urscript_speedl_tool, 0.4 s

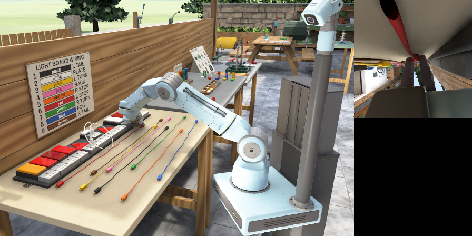R -189 604 1594, 26 70 66, -93 1 36, 12. Base. Camera 1460, 0 33 94, 100 0 0

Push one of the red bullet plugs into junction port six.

speedl(in_tool([-0.055, -0.002, -0.079, 0.25, 0.43, 0.32]), a=5)
rq_move(255)
set_base([0.000, 0.000, 0.000])
